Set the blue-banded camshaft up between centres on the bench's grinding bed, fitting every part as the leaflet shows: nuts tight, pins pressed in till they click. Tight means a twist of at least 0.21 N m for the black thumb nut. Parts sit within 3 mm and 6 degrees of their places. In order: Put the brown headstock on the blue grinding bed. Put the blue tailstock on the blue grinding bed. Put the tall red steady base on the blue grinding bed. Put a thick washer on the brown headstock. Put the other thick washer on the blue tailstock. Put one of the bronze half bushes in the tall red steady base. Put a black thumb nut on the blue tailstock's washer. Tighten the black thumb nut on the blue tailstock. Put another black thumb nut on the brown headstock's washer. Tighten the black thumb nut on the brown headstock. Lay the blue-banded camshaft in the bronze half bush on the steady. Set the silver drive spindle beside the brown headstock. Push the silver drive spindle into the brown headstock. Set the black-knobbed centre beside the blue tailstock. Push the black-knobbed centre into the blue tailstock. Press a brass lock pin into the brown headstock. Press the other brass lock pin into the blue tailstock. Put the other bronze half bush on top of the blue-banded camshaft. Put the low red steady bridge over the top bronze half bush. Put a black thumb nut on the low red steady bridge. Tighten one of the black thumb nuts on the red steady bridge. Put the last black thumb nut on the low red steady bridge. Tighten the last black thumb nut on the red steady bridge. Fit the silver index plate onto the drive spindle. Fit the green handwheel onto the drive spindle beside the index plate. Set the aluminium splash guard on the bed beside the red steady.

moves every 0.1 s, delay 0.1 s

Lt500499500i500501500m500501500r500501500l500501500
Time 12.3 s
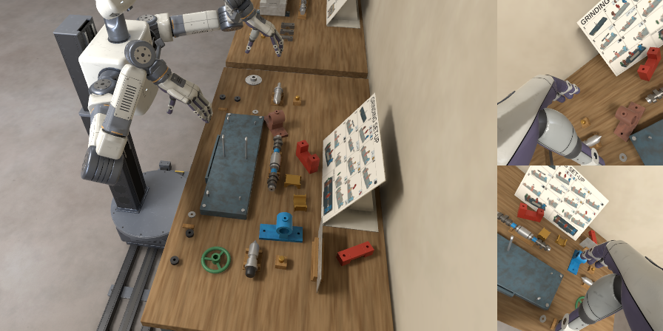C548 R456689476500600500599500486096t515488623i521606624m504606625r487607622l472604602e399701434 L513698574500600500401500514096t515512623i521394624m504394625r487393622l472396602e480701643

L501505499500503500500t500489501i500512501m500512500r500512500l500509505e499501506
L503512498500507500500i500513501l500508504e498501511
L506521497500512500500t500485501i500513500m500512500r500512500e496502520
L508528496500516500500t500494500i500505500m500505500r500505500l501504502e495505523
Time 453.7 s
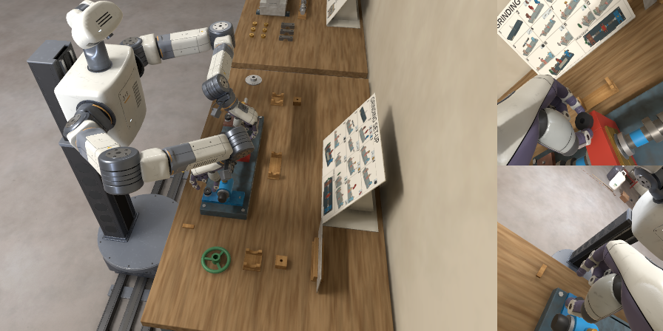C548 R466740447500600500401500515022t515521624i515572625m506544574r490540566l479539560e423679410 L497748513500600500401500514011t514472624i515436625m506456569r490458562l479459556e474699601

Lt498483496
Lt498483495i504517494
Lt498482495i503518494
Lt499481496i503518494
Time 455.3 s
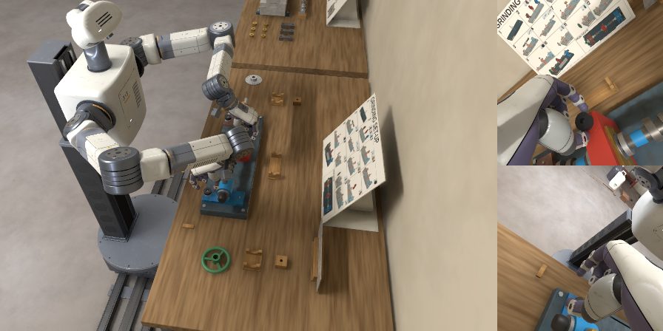C548 R466740447500600500401500515022t515521624i515572625m506544574r490540566l479539560e423679410 L497748513500600500401500514017t512476624i518433625m506456569r490458562l479459556e474699601

Lt504487497i498513497
Lt502482496i501518496
Lt498483496i502518495
Lt498483496i503517495
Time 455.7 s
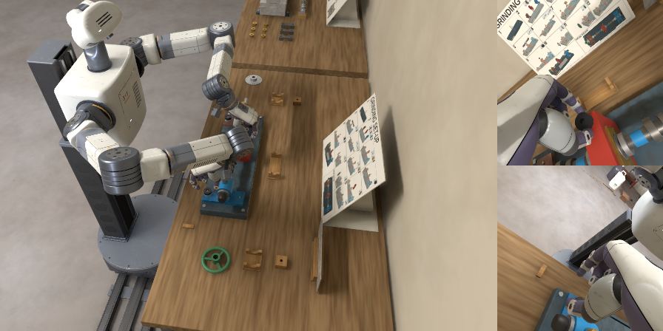C548 R466740447500600500401500515022t515521624i515572625m506544574r490540566l479539560e423679410 L497748513500600500401500514012t514473624i515436625m506456569r490458562l479459556e474699601

Lt498482495i504517494
Lt498482495i505518494
Lt498481496
Lt499480496i503519494
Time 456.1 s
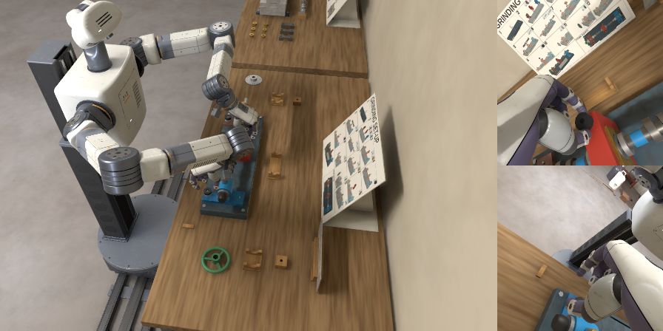C548 R466740447500600500401500515022t515521624i515572625m506544574r490540566l479539560e423679410 L497748513500600500401500514011t509472624i520437625m506456569r490458562l479459556e474699601

Lt500479496
Lt502479496i500519494
Li498519494
Lt497497500i503503500
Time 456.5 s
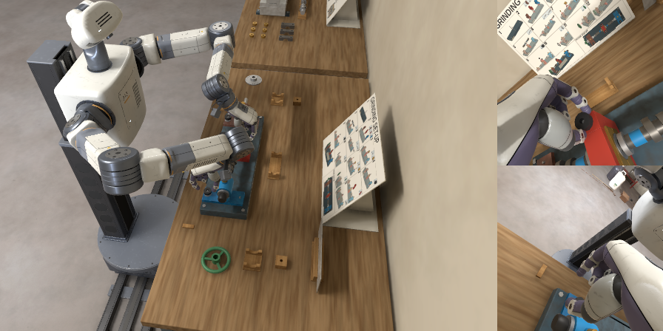C548 R466740447500600500401500515022t515521624i515572625m506544574r490540566l479539560e423679410 L497748513500600500401500514004t502468624i528442625m506456569r490458562l479459556e474699601

Lt496500500i504499500
Lt496502500i503497500
Lt500503500i500496500
Lt506507500i493493500
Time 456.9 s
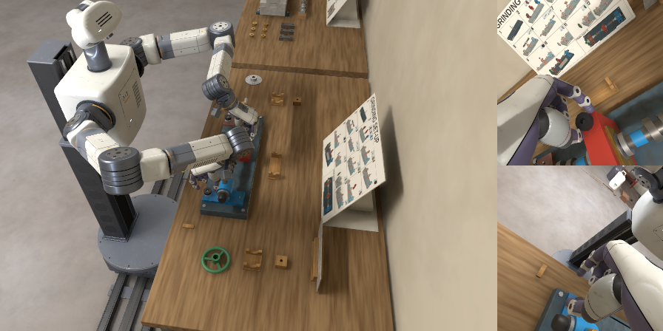C548 R466740447500600500401500515022t515521624i515572625m506544574r490540566l479539560e423679410 L497748513500600500401500514006t498469624i532440625m506456569r490458562l479459556e474699601

Lt513508500i487493500
Lt514506500i486494500
Lt510500499i491501499
Lt505490498i497510498
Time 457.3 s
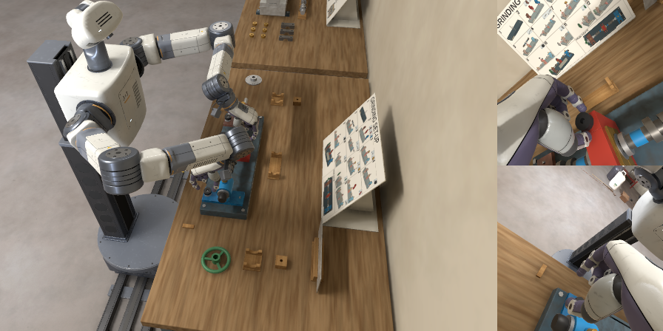C548 R466740447500600500401500515022t515521624i515572625m506544574r490540566l479539560e423679410 L497748513500600500401500514017t513476624i516433625m506456569r490458562l479459556e474699601

Lt503483497i501517496
Lt498482496i502518495
Li503518495
Lt498483495
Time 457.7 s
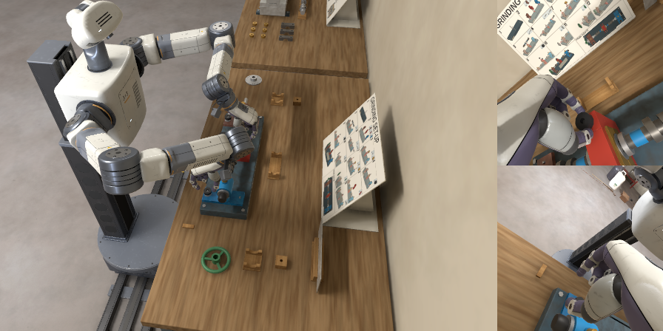C548 R466740447500600500401500515022t515521624i515572625m506544574r490540566l479539560e423679410 L497748513500600500401500514012t512473624i516436625m506456569r490458562l479459556e474699601

Lt499482495i504518494
Lt500481496i504518494
Lt500480496
Li502518494
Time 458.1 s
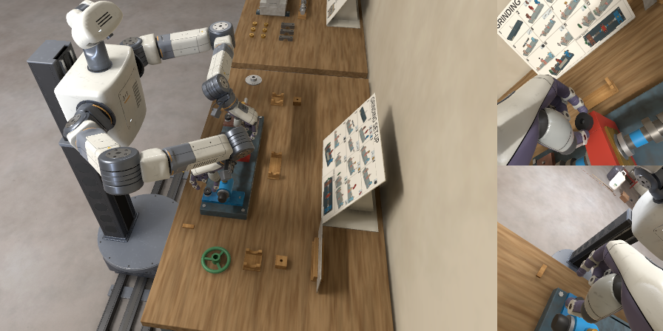C548 R466740447500600500401500515022t515521624i515572625m506544574r490540566l479539560e423679410 L497748513500600500401500514008t506470624i522438626m506456569r490458562l479459556e474699601

Lt503480497i499518494
Li498518494
Lt498498501i503503500
Lt497500500i504500500
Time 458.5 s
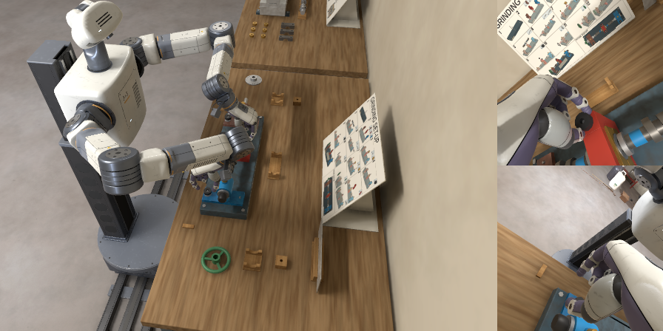C548 R466740447500600500401500515022t515521624i515572625m506544574r490540566l479539560e423679410 L497747513500600500401500514002t501466624i528442626m506456569r490458562l479459556e474699601

Lt496502500i504498500
L500501500t498503500i501497500
Lt504506500i496494500
Lt511508500i490492500
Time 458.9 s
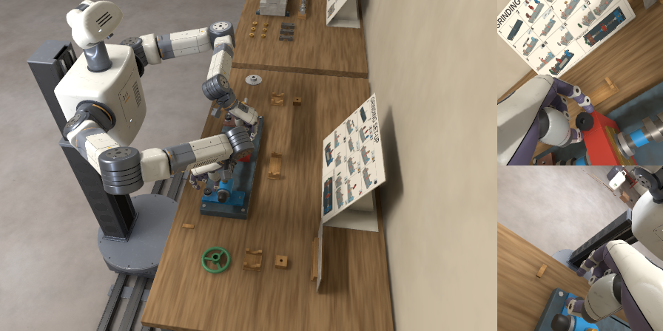C548 R466740447500600500401500515022t515521624i515572625m506544574r490540566l479539560e423679410 L497748513500600500401500514008t499470624i530439626m506456569r490458562l479459556e474699601

Lt515507500i487493500
Lt512503499i489498499
Lt507495498i495506498
Lt503486497i499515497
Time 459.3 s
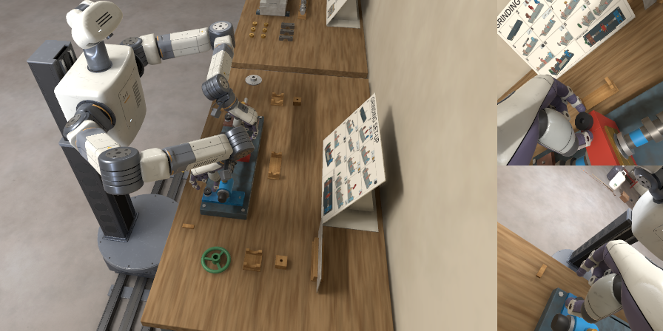C548 R466740447500600500401500515022t515521624i515572625m506544574r490540566l479539560e423679410 L497748513500600500401500514014t514474624i516434625m506456569r490458562l479459556e474699601

Lt502482496i502518496
L500500500t498484496i502517495
Lt498484496
Lt497483496i503517494
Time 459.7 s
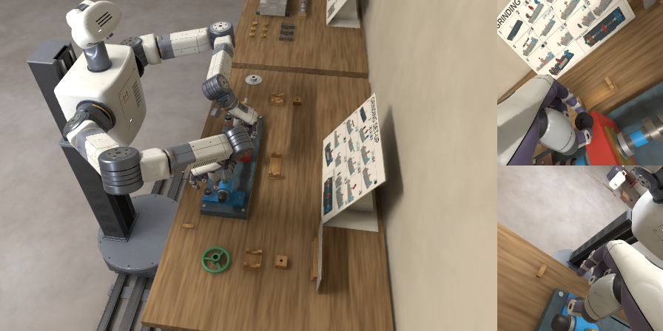C548 R466740447500600500401500515022t515521624i515572625m506544574r490540566l479539560e423679410 L497748513500600500401500514011t513472624i516437625m506456569r490458562l479459556e474699601

Lt498482496i504517494
Lt499481496i505518494
Lt500480496
Lt501480496i501518494
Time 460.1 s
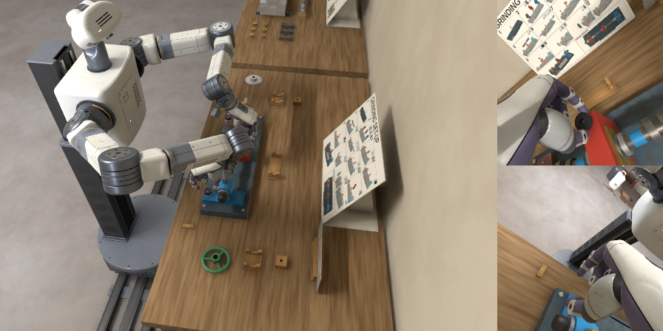C548 R466740447500600500401500515022t515521624i515572625m506544574r490540566l479539560e423679410 L497748513500600500401500514007t506470624i523439625m506456569r490458562l479459556e474699601

Lt503481497i499518495
Lt505481497
Lt497498500i504502500
Lt495502500i504498500
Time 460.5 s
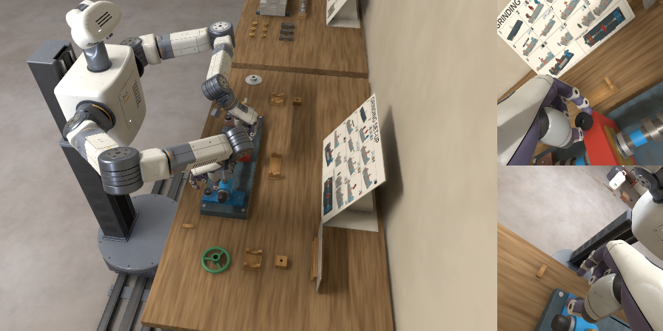C548 R466740447500600500401500515022t515521624i515572625m506544574r490540566l479539560e423679410 L497747513500600500401500514002t501466624i528442626m506456569r490458562l479459556e474699601

Lt496503500
Lt501505500i499495500
Lt508507500i492493500
Lt514508500i487492500
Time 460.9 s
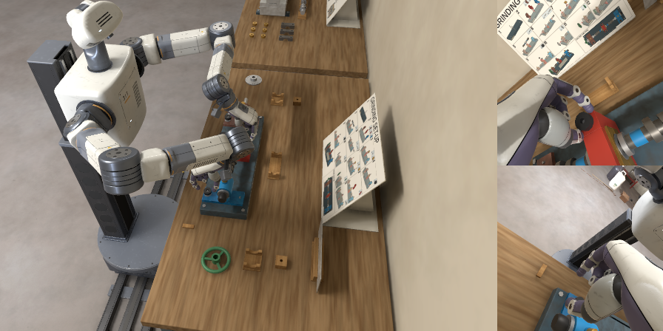C548 R466740447500600500401500515022t515521624i515572625m506544574r490540566l479539560e423679410 L497748513500600500401500514008t499470624i530439626m506456569r490458562l479459556e474699601

Lt514506500i487495500
Lt509498499i492502499
Lt505489497i498512497
Lt502482496i501518495
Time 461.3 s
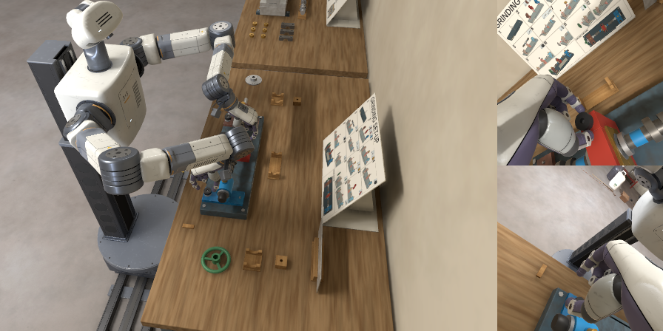C548 R466740447500600500401500515022t515521624i515572625m506544574r490540566l479539560e423679410 L497748513500600500401500514013t514473624i516435625m506456569r490458562l479459556e474699601

Lt498483496i502518495
Li503517495
Lt498483496i504517495
Lt498483496
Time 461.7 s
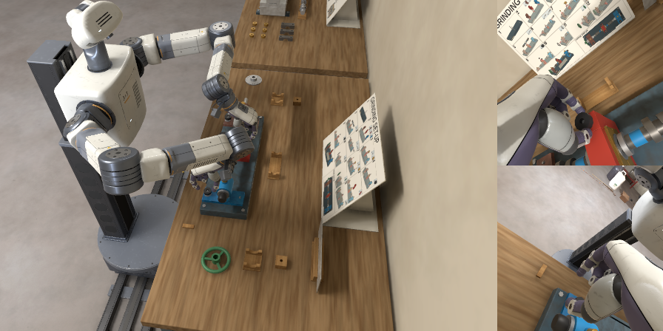C548 R466740447500600500401500515022t515521624i515572625m506544574r490540566l479539560e423679410 L497748513500600500401500514011t512472624i517437625m506456569r490458562l479459556e474699601

Lt499482496i504518494
Lt499481496
Lt500480496i502518494
Lt502480496i500518494
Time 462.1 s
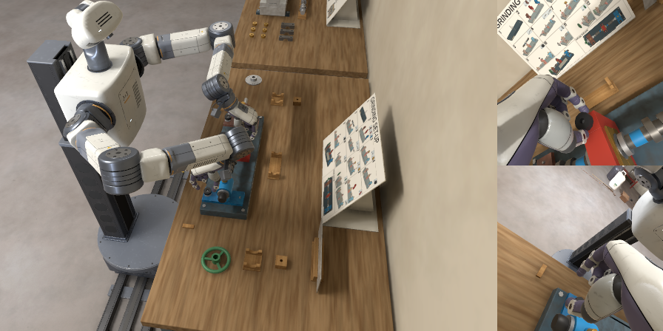C548 R466740447500600500401500515022t515521624i515572625m506544574r490540566l479539560e423679410 L497748513500600500401500514007t505470624i524439625m506456569r490458562l479459556e474699601

Lt504480497i499518494
Lt497497500i503503500
Lt496500500i503500500
Lt496502500i503498500
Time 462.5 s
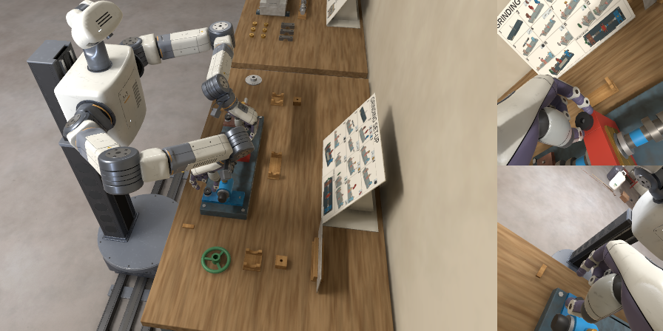C548 R466740447500600500401500515022t515521624i515572625m506544574r490540566l479539560e423679410 L497748513500600500401500514004t500467624i530442626m506456569r490458562l479459556e474699601

Lt500504500i501496500
Lt505507500i495493500
Lt512508500i489492500
Lt514507500i486494500
